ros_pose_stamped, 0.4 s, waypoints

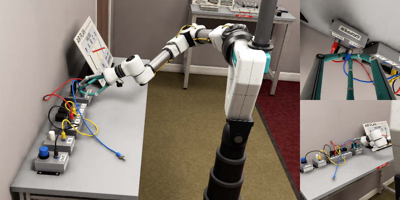R 701 -280 82, 86 4 -51, -2 100 5, 8, tips 0 -19 199, 5 4 198, -3 4 198. Base. Camera 284 1252 894, 5 -88 -47, -99 -9 7
pose: {position: {x: 0.7008, y: -0.2805, z: 0.0817}, orientation: {x: 0.004, y: 0.870, z: 0.028, w: 0.492}}
gripper: {position: 0.0077}
thumb: {thumb_x: 0.0000, thumb_y: -0.0194, thumb_z: 0.1987}
index: {index_x: 0.0053, index_y: 0.0035, index_z: 0.1981}
middle: {middle_x: -0.0033, middle_y: 0.0039, middle_z: 0.1977}
base: {forward: 0.0000, left: 0.0000, turn_left: 0.000}

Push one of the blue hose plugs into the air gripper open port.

pose: {position: {x: 0.6911, y: -0.2800, z: 0.0793}, orientation: {x: 0.000, y: 0.829, z: 0.032, w: 0.558}}
thumb: {thumb_x: 0.0000, thumb_y: -0.0049, thumb_z: 0.1942}
index: {index_x: -0.0115, index_y: -0.0065, index_z: 0.1901}
middle: {middle_x: 0.0112, middle_y: -0.0066, middle_z: 0.1902}
base: {forward: -0.0001, left: 0.0004, turn_left: 0.000}
